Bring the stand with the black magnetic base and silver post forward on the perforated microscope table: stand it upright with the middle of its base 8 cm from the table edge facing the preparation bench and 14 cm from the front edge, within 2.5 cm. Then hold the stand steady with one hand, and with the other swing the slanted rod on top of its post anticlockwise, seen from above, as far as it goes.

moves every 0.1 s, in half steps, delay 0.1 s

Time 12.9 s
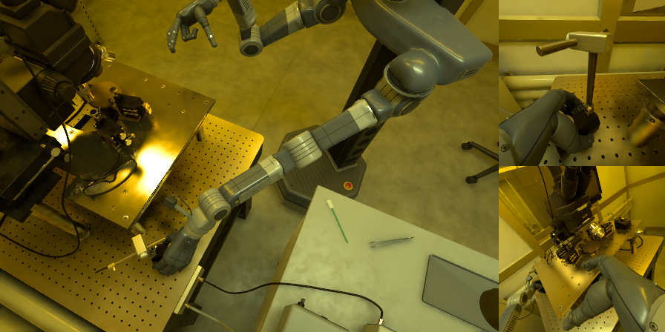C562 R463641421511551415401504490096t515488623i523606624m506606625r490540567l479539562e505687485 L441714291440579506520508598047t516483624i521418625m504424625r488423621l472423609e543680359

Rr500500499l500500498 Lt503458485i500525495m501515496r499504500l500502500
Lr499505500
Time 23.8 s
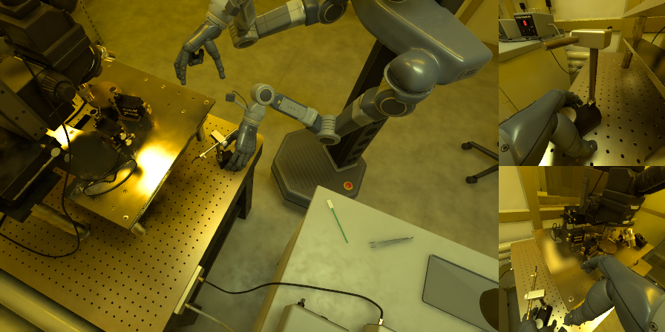C562 R472647393507592461403497476092t515493624i524601625m506600625r490540566l478539559e498661466 L486715373444582489491507599074t516496624i521406625m504409625r487402621l472409609e579718401

R521508443532492511500 L501500494499518496500m500501500r500507500
R521512443531492510500 L502498496499514496500r500505500
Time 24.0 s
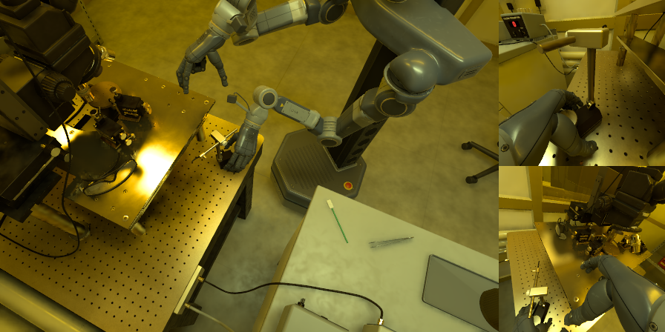C562 R474648387504596473404496473092t515493624i524601625m506600625r490540566l478539559e499656460 L486715372445583493499507600071t515496624i521409625m504410626r487407621l472408608e580718400

R523518439531492510500 L502498496500508497500
R524522437532492511500
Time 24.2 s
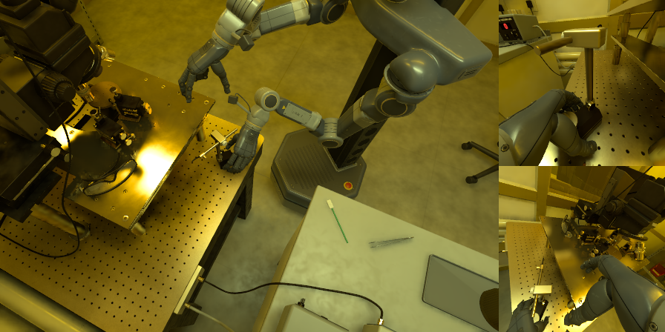C562 R476650381501599485405497470092t515493624i524601625m506600625r490540566l478539559e502651453 L486715372447584496504508600071t515496624i521410625m504410625r487410621l472408608e580718400

R524524437530494511500
R523526439527494510500
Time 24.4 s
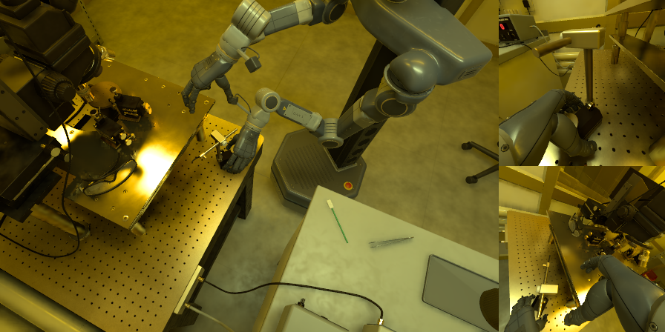C562 R479653374497600498406497467092t515493624i524601625m506600625r490540566l478539559e506648446 L486715371447584496504507600071t515496624i521410625m504410625r487410621l472408608e580719400

R521526446523494508500
R516522457519496506500
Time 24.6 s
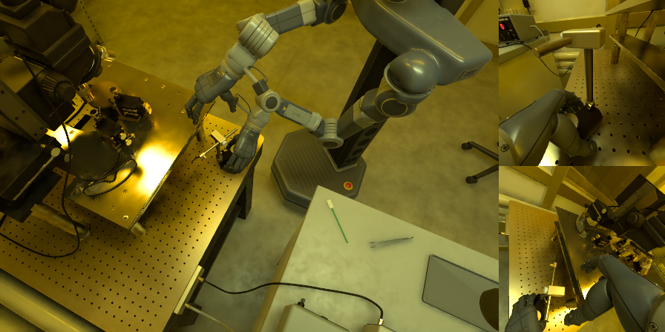C562 R481656368494599508407497464092t515493624i524601625m506600625r490540566l478539559e510646439 L486715371446584496504507600071t515496624i521410625m504410625r487410621l472408608e580719400

R510514476512498504500
hold
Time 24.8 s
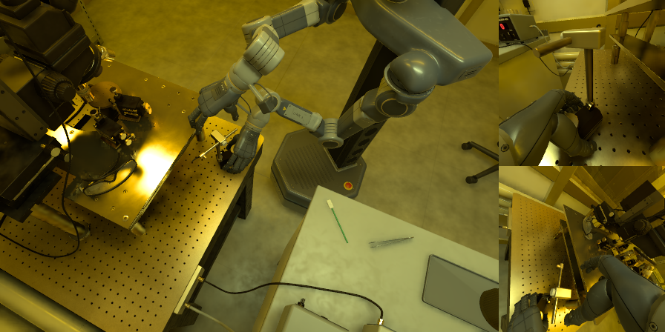C562 R482658364492599515407498463092t515493624i524601625m506600625r490540566l478539559e514644435 L486715371446584496504507600071t515496624i521410625m504410625r487410621l472408608e580719400

R501498502
hold
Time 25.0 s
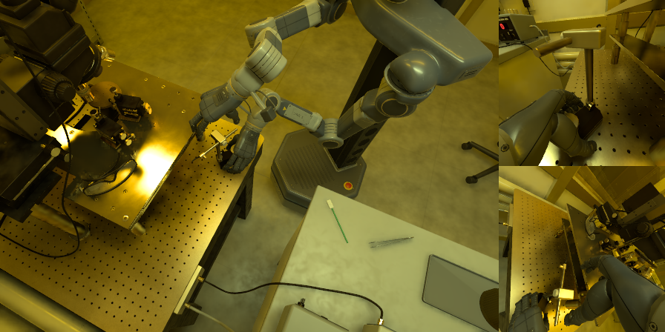C562 R482659363492598516407498463092t515493624i524601625m506600625r490540566l478539559e514644435 L486715371446584496504507600071t515496624i521410625m504410625r487410621l472408608e580719400

R501500502 Lt500496500i500503500m500503500r500504500l500503501
R503512500 Lt500495500i500505500m500505500r500506500l500505501
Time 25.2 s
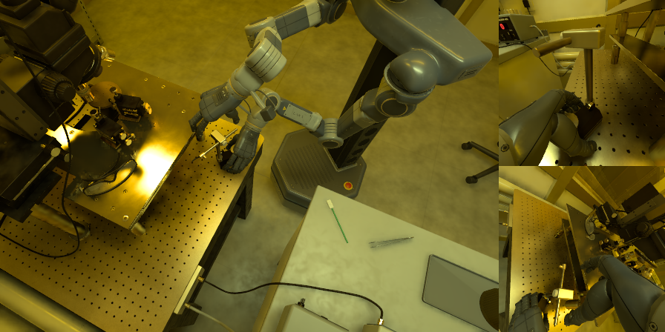C562 R482658364492598515407498463092t515493624i524601625m506600625r490540566l478539559e514644435 L486715371446584496504507600071t515496624i521411625m504410625r487410621l472408608e580719400

R503526500 Lt500495500m500505500l500505501
R501538502 Lt500495500i500505500m500505500r500505500l500504500
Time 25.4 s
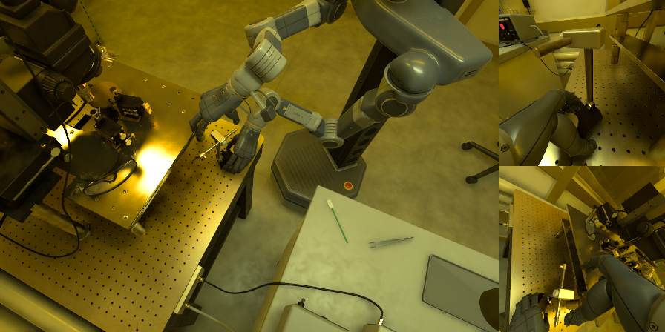C562 R482660363492598515407498463092t515493624i524601625m506600625r490540566l478539559e513646436 L486715371446584496504507600064t515492624i521414625m504414625r488414621l473413610e580719400

R501542504e489526512 Lt500495500i500499500m500505500r500505500l500504500
R501544504 Lt500495500i500499500m500505500r500505500l500504500
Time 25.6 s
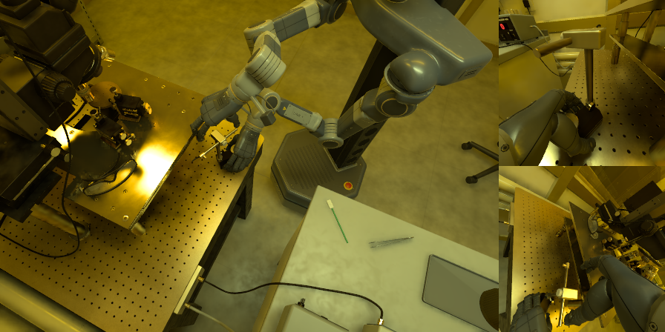C562 R482665363492598515407498463092t515493624i524601625m506600625r490540566l478539559e512649437 L486715371446584496504507600059t515490624i521415625m504416626r488417621l473415610e580718400

R501542502 Lt500496500m500505500r500505500l500504500
R501540502 L502500503t500496500m500505500r500505500l500504500
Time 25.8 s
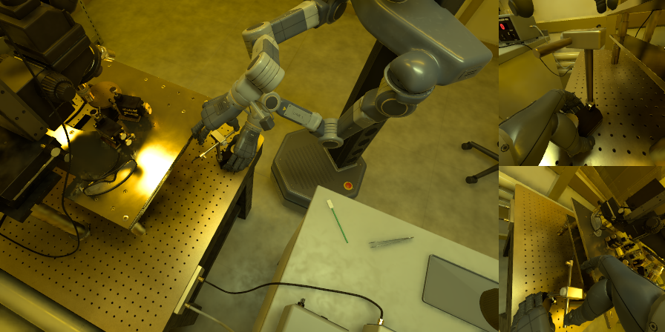C562 R482670364492598515407498463092t515493624i524601625m506600625r490540566l478539559e511652438 L486715371446584496504507600055t515487624i521413625m504420626r488419621l473418610e580718400

R501534502498498501500 Lt500496500m500505500r500505500
R501524502498490501500 Lt500494499i500504500m500502499r500501500l500501500
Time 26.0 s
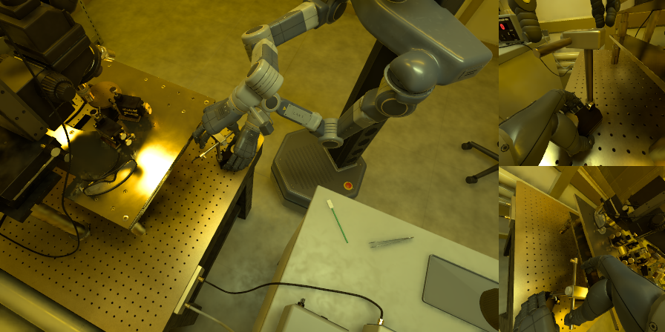C562 R482674363492598515407498463092t515493624i524601625m506600625r490540566l478539559e511655439 L486715371446584496504507600054t516486624i521413625m504421626r488422621l473420610e580719400

R502514503500480500500 L501500502500502500500t501478496i500512499m500506498
R501504504500470500500 L501500502500506500500t502463490i500520498m501510497
